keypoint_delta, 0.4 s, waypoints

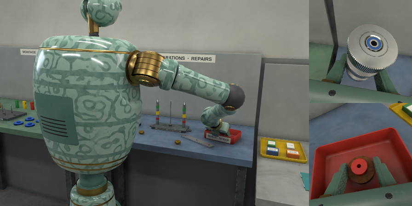R 358 501 1327, 47 64 61, 79 0 -61, 49. L -233 317 1654, 34 64 69, 90 0 -44, 49. Base. Camera 1372, 0 25 97, 100 -1 0

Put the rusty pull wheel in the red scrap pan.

R500496499491501508510501493 L500498499492500505508500497 B500500500
